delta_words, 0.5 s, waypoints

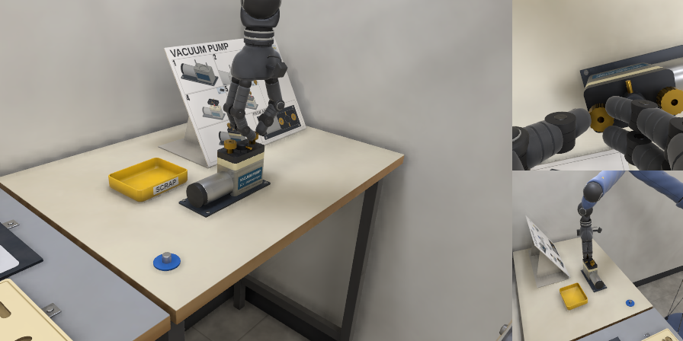R 11 313 893, 0 100 0, -84 0 -54, 12, tips 0 -18 176, 15 17 178, -15 16 177. Base. Camera 444, 2 42 91, 100 -5 0

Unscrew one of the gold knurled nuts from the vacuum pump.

R left 3 down 1 away 1 ccw 56 close 12t500515494i500488495m500490496 B500501500
